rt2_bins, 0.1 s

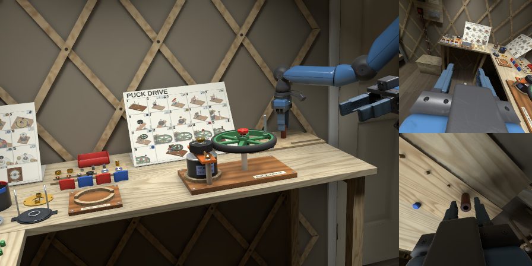R 596 -423 60, 0 0 -100, -37 -93 0, 40. L 482 403 307, 89 41 -20, 42 -91 0, 56. Base. Camera 684 1368 531, 15 -95 -26, -99 -13 -7

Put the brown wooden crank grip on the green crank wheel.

0 128 128 126 128 128 128 145 128 128 128 128 128 128 103 128 128 128
